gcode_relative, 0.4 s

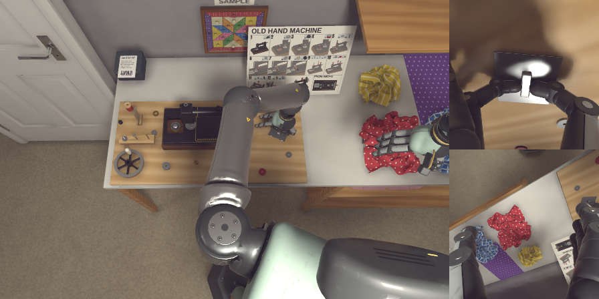R 469 -126 427, 0 0 -100, 0 100 0, 126, tips 0 -75 145, 23 74 147, 0 74 147, -23 74 147. L 596 215 14, -2 2 -100, -3 -100 -2, 8, tips 0 15 128, 23 -95 135, 0 -10 130, -23 -94 136. Base. Camera 34 208 1199, 31 15 -94, 41 -91 -1

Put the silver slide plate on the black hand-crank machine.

T1 G91 G1 X0.4 Y0.1 Z-0.2
T2 G91 G1 X0.6 Y0.9 Z30.1 A0.2 B0.1 C0.5 S0.0
T2 M100 (thumb) 0.0 -1.0 0.1
T2 M100 (ring) 0.0 2.3 1.5
